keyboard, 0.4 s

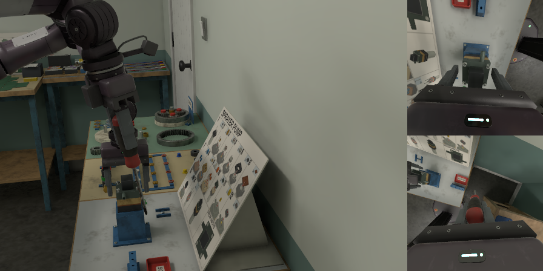R -148 285 803, 17 98 4, 55 -7 -83, 29. L -203 513 1079, 0 100 0, -98 0 -18, 78. Base. Camera 646, -1 33 94, 100 3 0

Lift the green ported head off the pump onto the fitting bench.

R> d4 r4 s41 i3 e20 l1 x29
